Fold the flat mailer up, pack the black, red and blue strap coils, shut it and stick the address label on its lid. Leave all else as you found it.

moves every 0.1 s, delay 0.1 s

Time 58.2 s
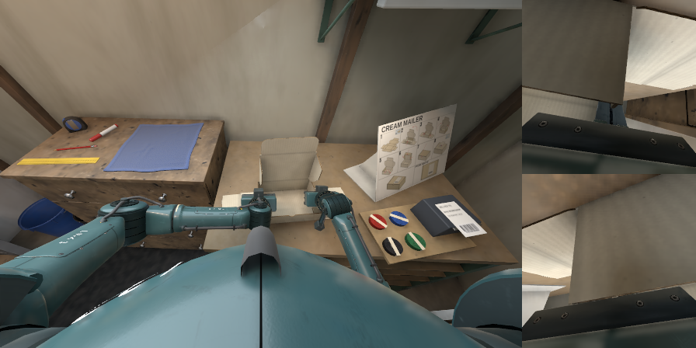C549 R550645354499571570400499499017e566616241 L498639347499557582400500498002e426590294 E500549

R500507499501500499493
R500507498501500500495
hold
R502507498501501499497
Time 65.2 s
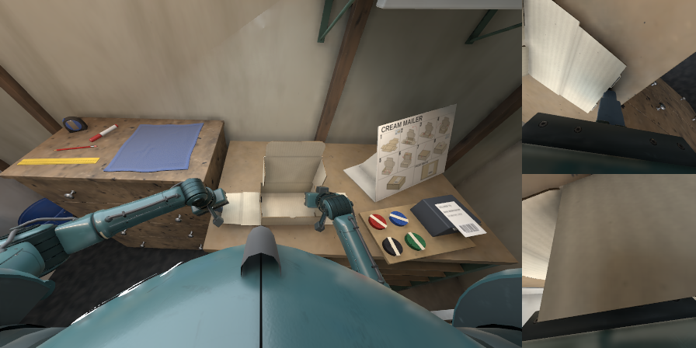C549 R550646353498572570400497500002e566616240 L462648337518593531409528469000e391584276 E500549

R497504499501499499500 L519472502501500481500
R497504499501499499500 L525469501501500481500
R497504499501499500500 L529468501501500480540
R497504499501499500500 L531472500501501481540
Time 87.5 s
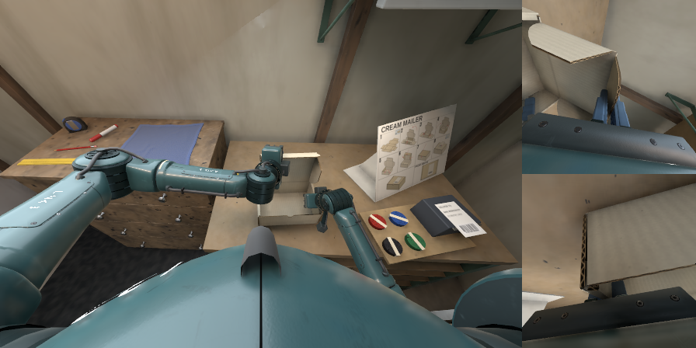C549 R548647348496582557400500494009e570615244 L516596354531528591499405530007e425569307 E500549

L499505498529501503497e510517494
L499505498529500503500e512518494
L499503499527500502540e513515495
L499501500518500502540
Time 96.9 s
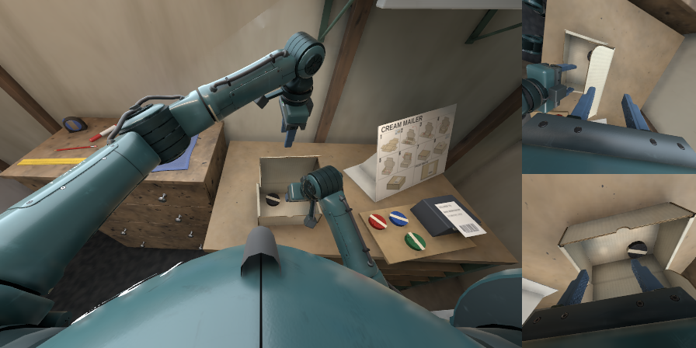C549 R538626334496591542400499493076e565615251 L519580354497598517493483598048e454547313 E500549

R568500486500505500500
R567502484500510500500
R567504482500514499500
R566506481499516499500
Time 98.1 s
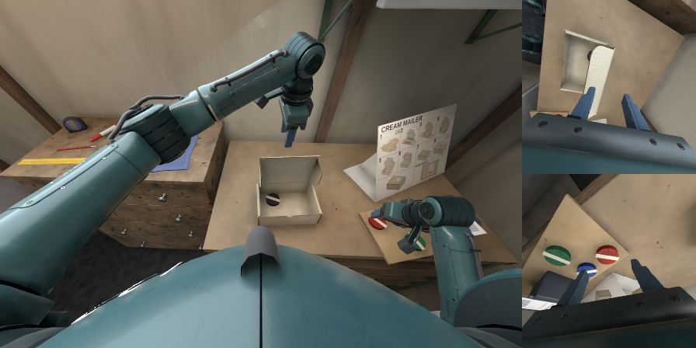C549 R599630317515591539407500536076e584611226 L519580354497598517493483598048e454547313 E500549

hold
R501502501
R503510506
R505521511
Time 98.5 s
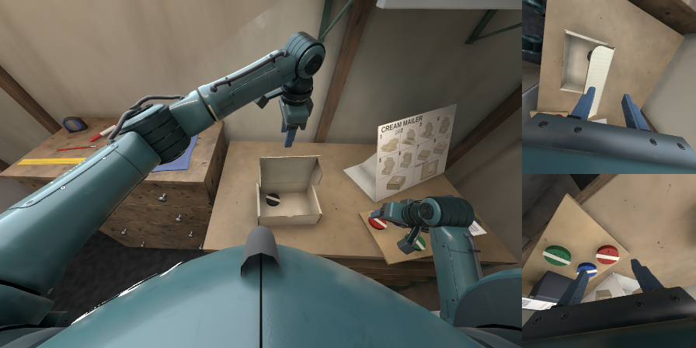C549 R600631318515591540407500536076e584611227 L519580354497598517493483598048e454547313 E500549

R506529513
R506532513500500500495
R504528510
R502522506500500500495
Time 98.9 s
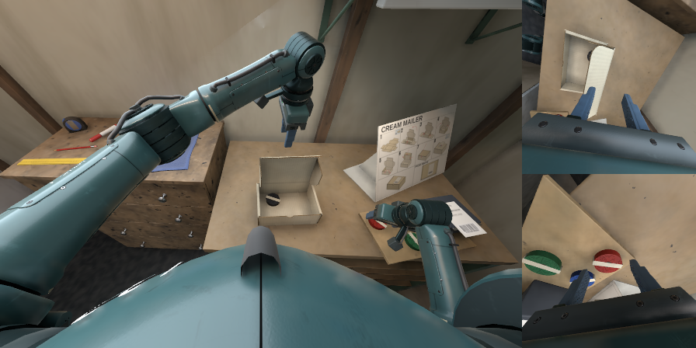C549 R602643323515591539407500536071e583612229 L519580354497598517493483598048e454547313 E500549

R501512502
R500505500500500500495
R500501500
R500500500500500500495
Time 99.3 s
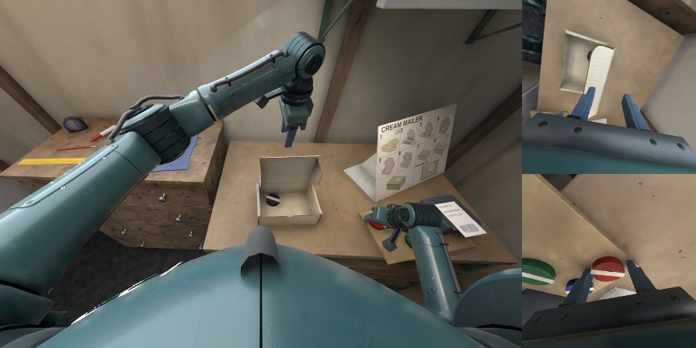C549 R603647324515591539407500536062e582612229 L519580354497598517493483598048e454547313 E500549

hold
R500500500500500500495
hold
R500500500500500500495
R500497500
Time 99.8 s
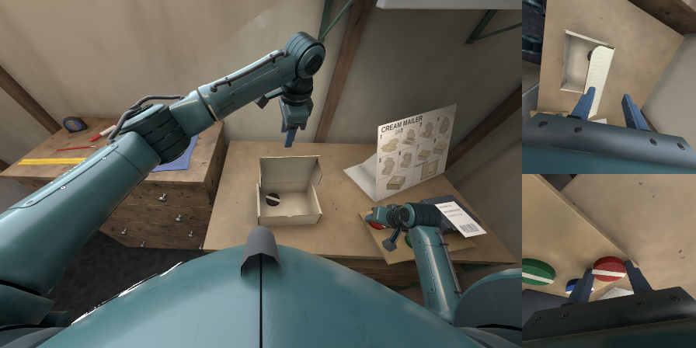C549 R603647324515591539407500536056e582612229 L519580354497598517493483598048e454547313 E500549

R498485497
R494471495500499500500
R480463497500494500500
R464463502500489500500
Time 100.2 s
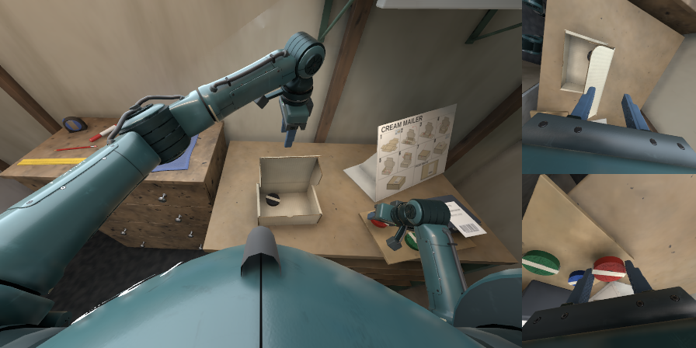C549 R599637323513591540405500532056e584611229 L519580354497598517493483598048e454547313 E500549

R449471510500485501500
R440479515500482501500
R437484518500481501500
R437486518500482501500
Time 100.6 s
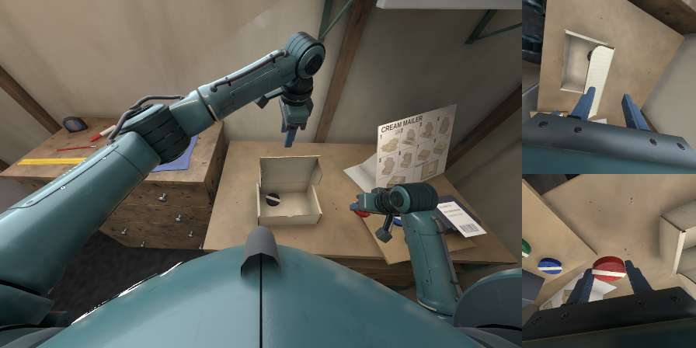C549 R576627327504591542400500509056e582612238 L519580354497598517493483598048e454547313 E500549

R436490519500486501500
R436496519500491500500
R436502519500495500500
R437507520
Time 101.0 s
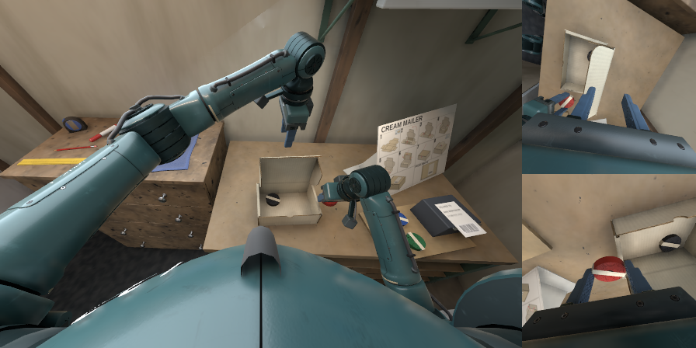C549 R549624335498591541400500494056e572614252 L519580354497598517493483598048e454547313 E500549

R447520523
R459534526
R477544526
R492545522
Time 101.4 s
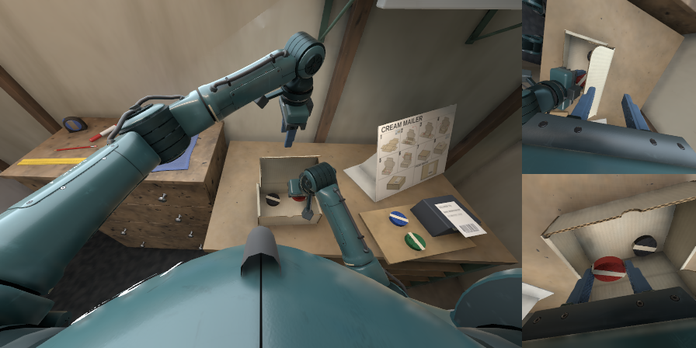C549 R531637346498591541400500494056e561614259 L519580354497598517493483598048e454547313 E500549

R499539514
R501528508
R501516503
hold
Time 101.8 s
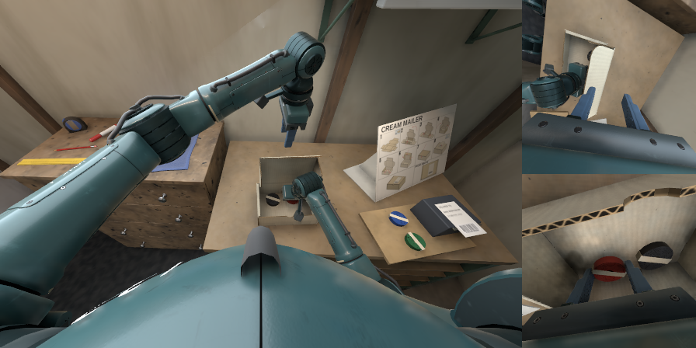C549 R531649350497591542400500494056e561614259 L519580354497598517493483598048e454547313 E500549

hold
hold
hold
R501500500500500500510
hold
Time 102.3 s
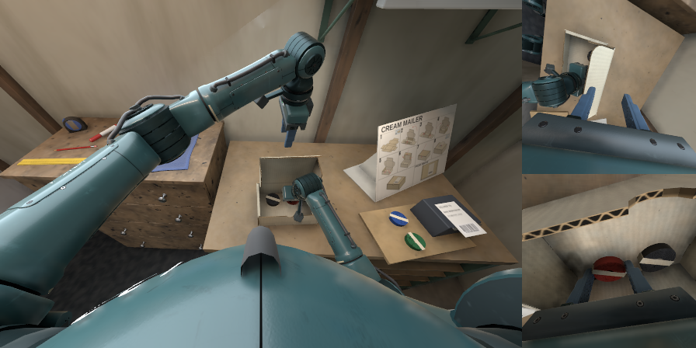C549 R531649350497591542400500494056e561614259 L519580354497598517493483598048e454547313 E500549

hold
hold
R500498499
R500486494
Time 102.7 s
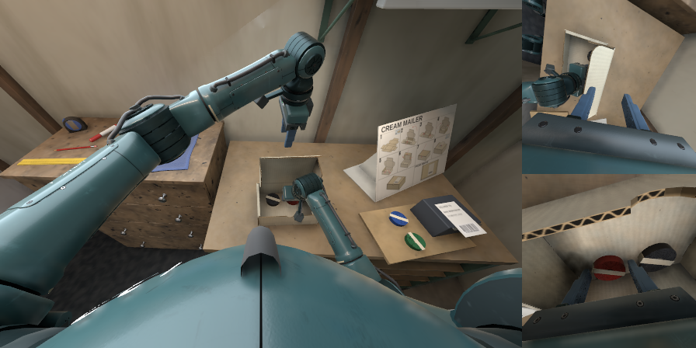C549 R531649350497591542400500494066e561614259 L519580354497598517493483598048e454547313 E500549

R502472487
R506459481
R513453476500500500510
R529460472
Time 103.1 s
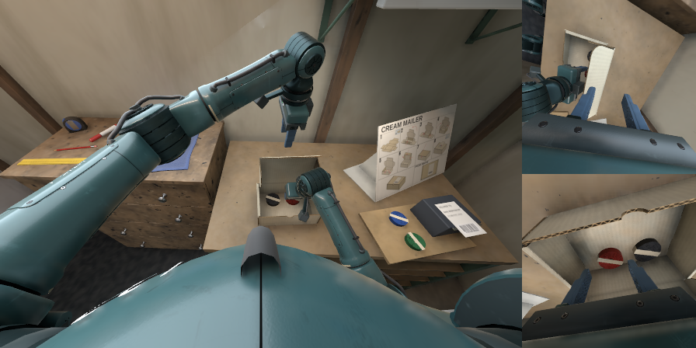C549 R533633343497591542400499494069e563614256 L519580354497598517493483598048e454547313 E500549

R546472471500501500500
R558485474500505500500
R563494479500510500500
R566500484499518499500
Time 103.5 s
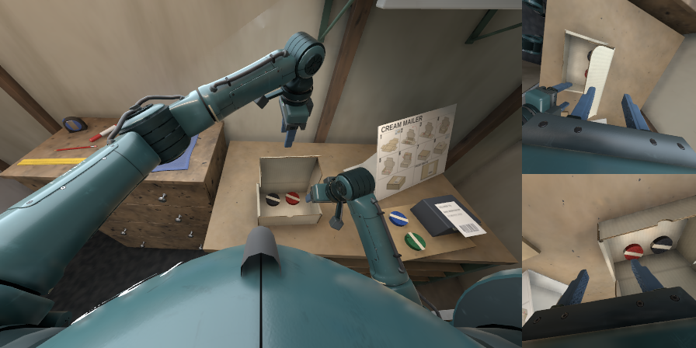C549 R555625332499590543400499501076e575614246 L519580354497598517493483598048e454547313 E500549

R566503488499525499500
R566505490499530499500
R566506491499532499500
R566506491500533499500
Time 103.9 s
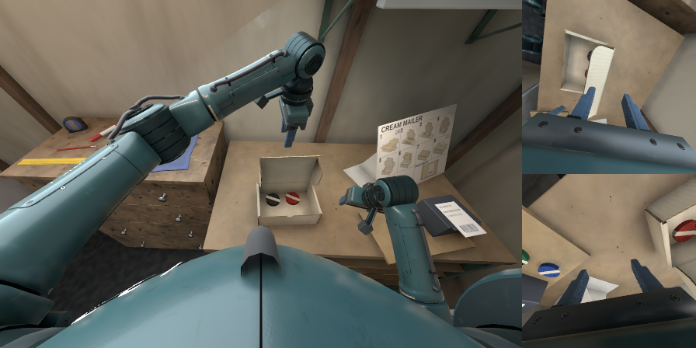C549 R583627327516591538408499540076e579613240 L519580354497598517493483598048e454547313 E500549

R564506491500532499500
R560505492499530499500
R553504493499527499500
R541503495500521499500
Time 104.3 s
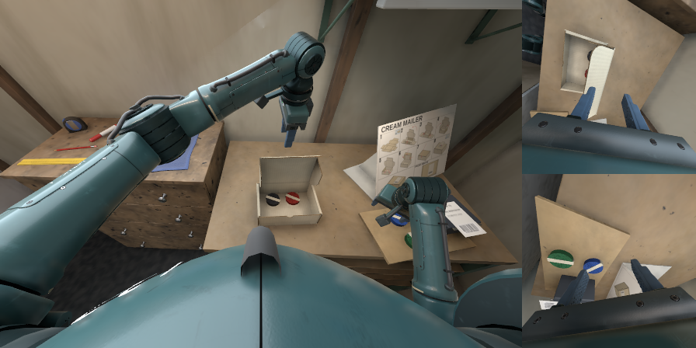C549 R609629324531591527434500575076e580613242 L519580354497598517493483598048e454547313 E500549

R528502497500514499500
R514501498500507499500
hold
R500500500
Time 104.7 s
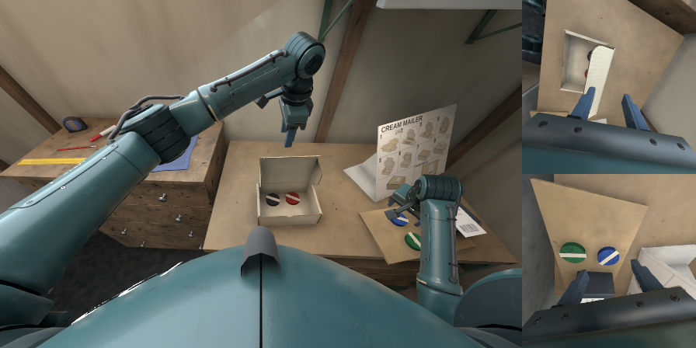C549 R616630323535591523445500583076e581613243 L519580354497598517493483598048e454547313 E500549

hold
R501502501
R507510504
R513520507
R515528509
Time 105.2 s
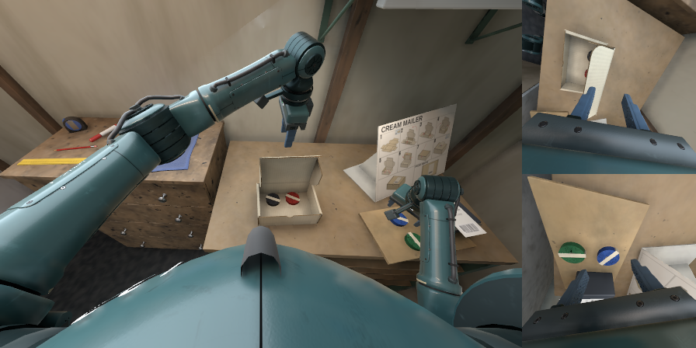C549 R618632324535591523445500583076e581612244 L519580354497598517493483598048e454547313 E500549

R515532508500500500495
R511529506
R506522503500500500495
R502513502
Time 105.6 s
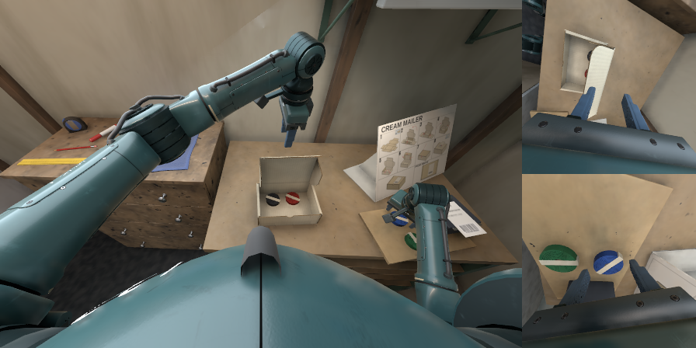C549 R624645327535591523445500583067e581612244 L519580354497598517493483598048e454547313 E500549

R501506500500500500495
R500501500
R500500499500500500495
hold
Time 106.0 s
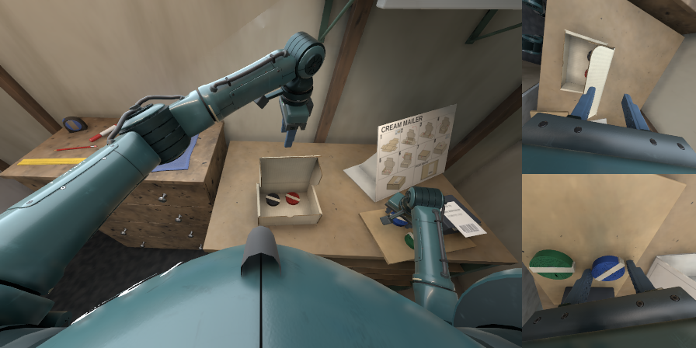C549 R624647327535591523445500583057e581612244 L519580354497598517493483598048e454547313 E500549

R500500500500500500495
hold
R500500500500500500495
R499498500
R496486498
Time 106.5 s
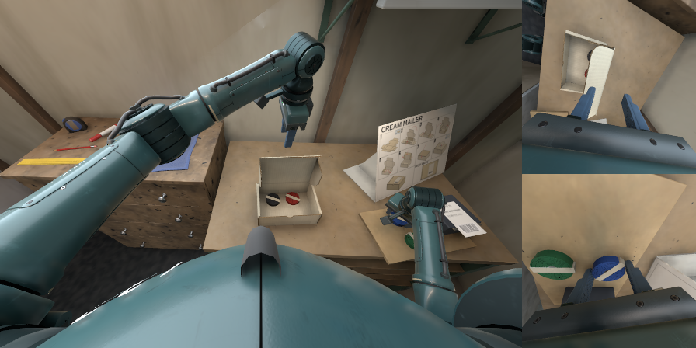C549 R624646327535591523445500583056e581612244 L519580354497598517493483598048e454547313 E500549

R491473497500498500500
R477465497500492500500
R462465499500484500500
R449473503500476500500
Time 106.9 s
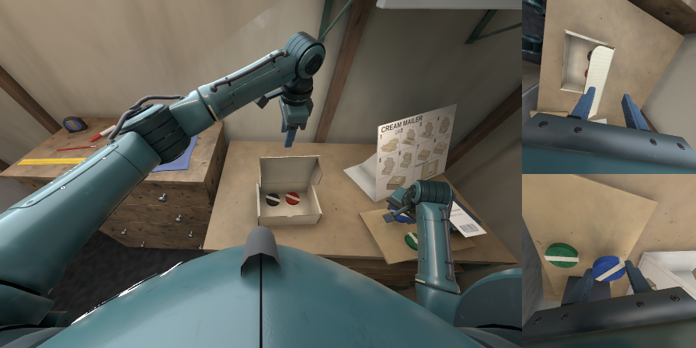C549 R614634326532591527435500576056e581613242 L519580354497598517493483598048e454547313 E500549

R440483506500470501500
R437489507500467501500
R436489507500467501500
R436489507500467501500
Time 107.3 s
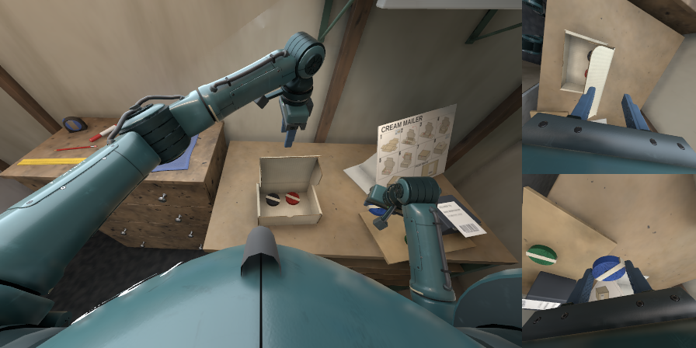C549 R589627328517591538408500540056e580613240 L519580354497598517493483598048e454547313 E500549

R436489507500468501500
R435491507500471501500
R435494506500477501500
R434498505501485501500
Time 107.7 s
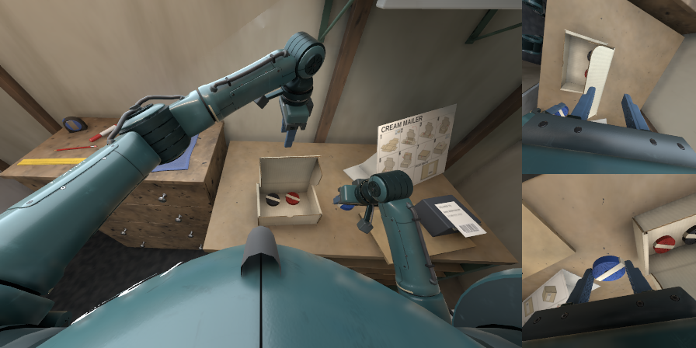C549 R561624331500591542400500500056e577613245 L519580354497598517493483598048e454547313 E500549

R435501504500493501500
R435504503500498501500
R437506503
R444518503
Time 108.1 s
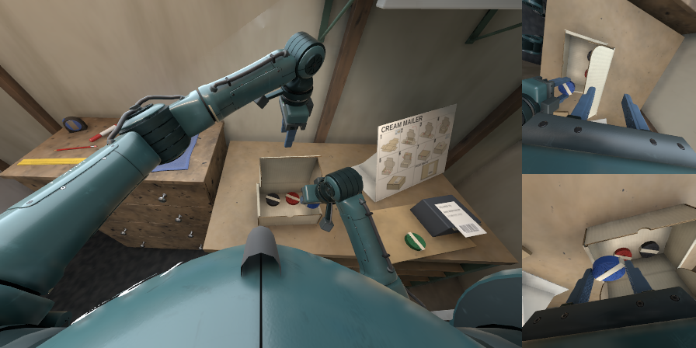C549 R534626332497591542400500494056e564615251 L519580354497598517493483598048e454547313 E500549

R455532503
R474544503
R491547503
R500540503
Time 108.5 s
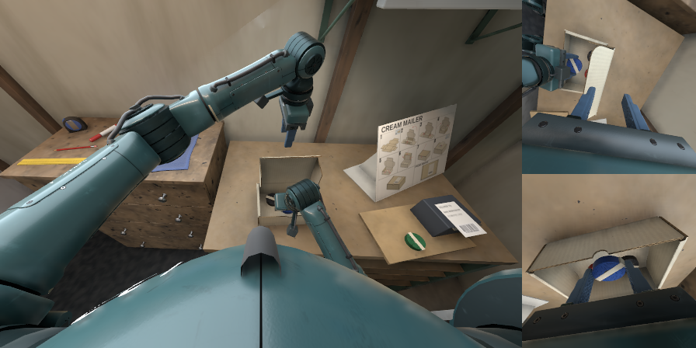C549 R522641334497591542400500494056e558616249 L519580354497598517493483598048e454547313 E500549

R502528502
R501514501
hold
hold
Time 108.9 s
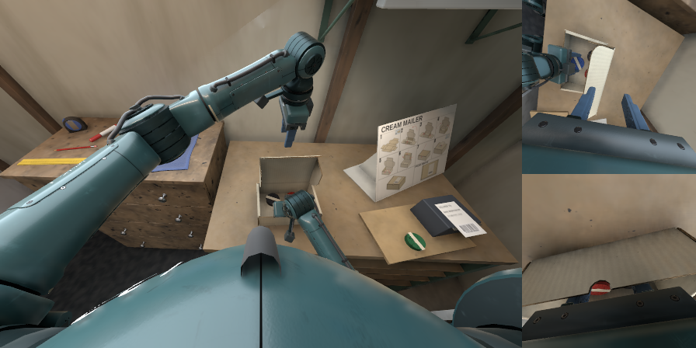C549 R522649335497591542400499494056e559616247 L519580354497598517493483598048e454547313 E500549

hold
R501500500500500500510
hold
hold
hold
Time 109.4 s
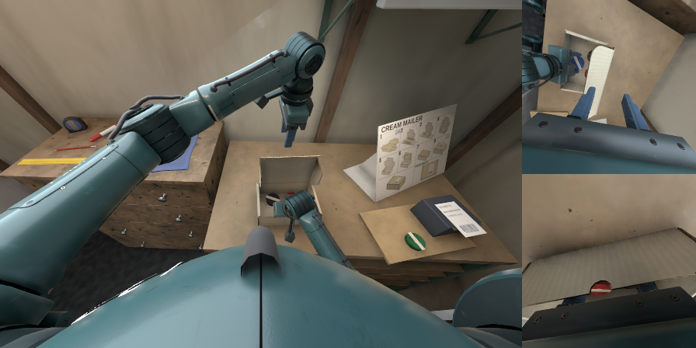C549 R522649335497591542400499494066e559616247 L519580354497598517493483598048e454547313 E500549

R500494500
R500484499
R500474497
R500468493
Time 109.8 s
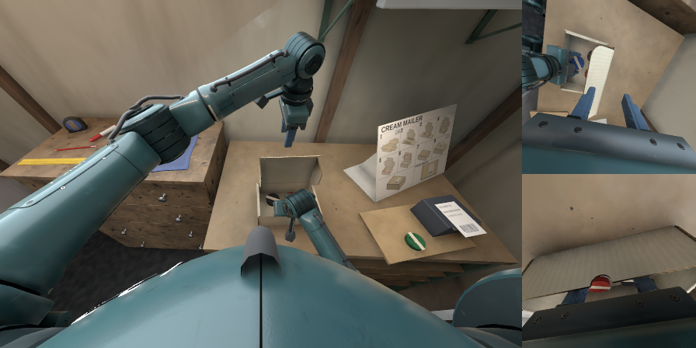C549 R522645334497591542400499494066e559616248 L519580354497598517493483598048e454547313 E500549

R503466492500500500460
R507467492500500501460
R516472495498500505460
R526478499496499511460
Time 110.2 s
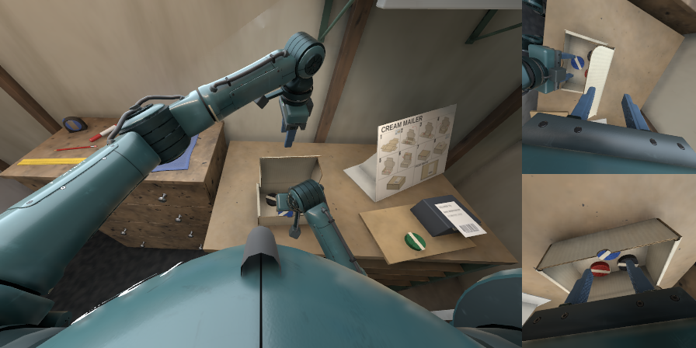C549 R524631331495591542400498494051e559616249 L519580354497598517493483598048e454547313 E500549

R533485504496499516460
R534493507495499518463
R534500509495499519500
R534502511495499519500
